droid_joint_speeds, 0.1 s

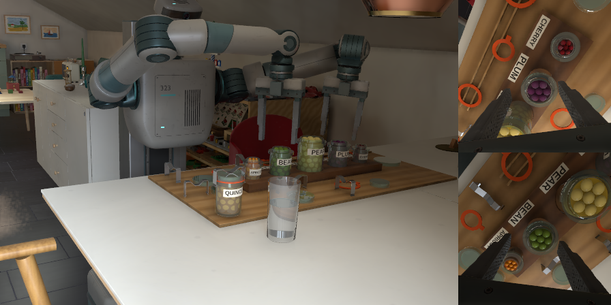R joints 114 3 -95 87 -66 87 -44, 545 104 885, 0 0 -100, 80 59 0, 83. L joints 122 55 -109 105 113 -93 -2, 542 334 878, -6 -4 -100, 77 63 -7, 83. Torso joints 460. Base. Camera 1633 -708 1171, -83 50 -24, 51 86 3

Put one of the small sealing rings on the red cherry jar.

[-0.05, 0.34, 0.20, 0.64, -0.07, 0.06, -0.97, 0.35, -0.02, 0.26, 0.11, 0.19, 0.18, -0.29, -0.72, 0.35, 0.000, 0.000, 0.000, 0.00]
